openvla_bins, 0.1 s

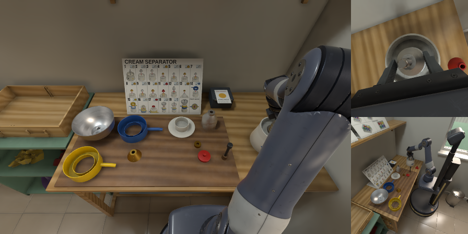R 451 32 686, 49 58 65, 0 74 -67, 64. Base. Head 0 48. Camera 680, 0 -67 -74

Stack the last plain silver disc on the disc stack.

128 128 128 128 128 128 171 128 128 128 128 128
